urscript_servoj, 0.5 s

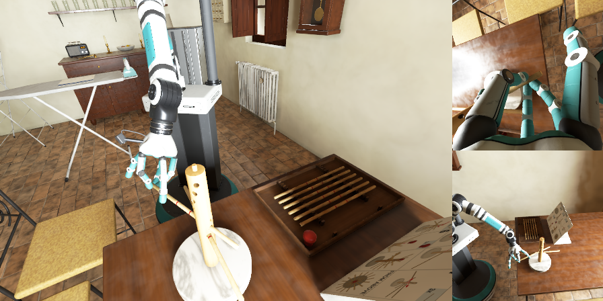R joints -28 30 102 -36 35 -97, 638 212 185, 41 -16 -90, -79 43 -44, 5, tips 0 -11 146, 89 -29 145, 6 8 145, -6 8 146, -89 -29 145. Torso joints 653. Base. Camera 1034 552 589, -80 -24 -55, -24 97 -7
servoj([-0.4860, 0.5246, 1.7886, -0.6220, 0.6075, -1.6913])
rq_move(247)
set_thumb([0.000, -0.011, 0.146])
set_index([0.089, -0.029, 0.145])
set_middle([0.006, 0.008, 0.145])
set_ring([-0.006, 0.008, 0.146])
set_little([-0.089, -0.029, 0.145])
set_torso([0.653])
set_base([0.000, 0.000, 0.0000])

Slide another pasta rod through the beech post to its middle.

servoj([-0.5420, 0.6395, 1.5960, -0.5687, 0.6862, -1.7141])
rq_move(236)
set_thumb([0.001, 0.015, 0.126])
set_index([0.090, -0.029, 0.145])
set_middle([-0.003, -0.013, 0.129])
set_ring([0.002, -0.014, 0.130])
set_little([-0.089, -0.029, 0.146])
